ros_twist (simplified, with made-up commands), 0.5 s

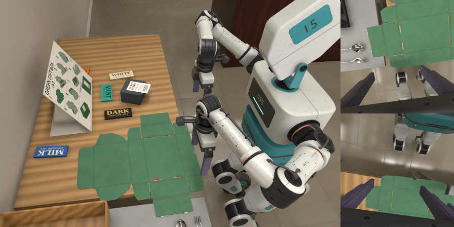R 354 -120 230, 0 0 -100, 0 100 0, 128. L 417 143 188, 0 0 -100, 0 -100 0, 128. Base. Camera 659 712 1018, -15 -69 -71, -98 17 4

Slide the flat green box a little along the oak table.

right_twist: {linear: {x: 0.000, y: 0.000, z: 0.000}, angular: {x: 0.00, y: 0.00, z: 0.00}}
right_gripper: {position: 0.128}
left_twist: {linear: {x: 0.000, y: 0.000, z: 0.000}, angular: {x: 0.00, y: 0.00, z: 0.00}}
left_gripper: {position: 0.128}
cmd_vel: {linear: {x: 0.070, y: 0.000}, angular: {z: 0.000}}
